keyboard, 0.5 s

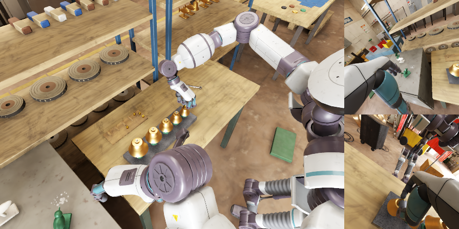R 98 880 787, 1 100 1, 78 0 -63, 0, tips 25 42 133, 27 70 136, 9 56 79. L -90 555 187, 0 100 1, 99 0 -10, 119, tips 21 14 152, 30 -130 154, 6 -130 154. Base. Camera 992, 2 77 64, 100 -3 0

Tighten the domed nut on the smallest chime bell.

R> w1 q32 z12 thumb 0 -8 0 index -1 11 -1 middle 0 -1 5
